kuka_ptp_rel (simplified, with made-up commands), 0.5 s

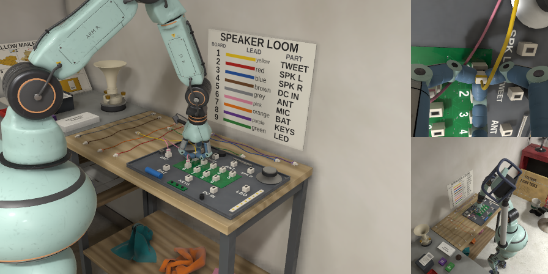R joints 16 40 113 42 21 -30, 462 -85 21, 16 17 -97, 90 -43 7, 4, tips 0 -11 131, 9 9 132, -5 3 129. Torso joints 306. Base. Camera -412 -900 603, 69 61 -39, 67 -74 2

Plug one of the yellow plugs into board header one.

PTP_REL {A1 0.20, A2 -0.80, A3 0.52, A4 -0.38, A5 0.24, A6 0.22}
GRIP(6.2)
SET_thumb({thumb_x 0.0, thumb_y -12.3, thumb_z 4.6})
SET_index({index_x 14.9, index_y 9.4, index_z 8.3})
SET_middle({middle_x -14.0, middle_y 8.6, middle_z 7.0})
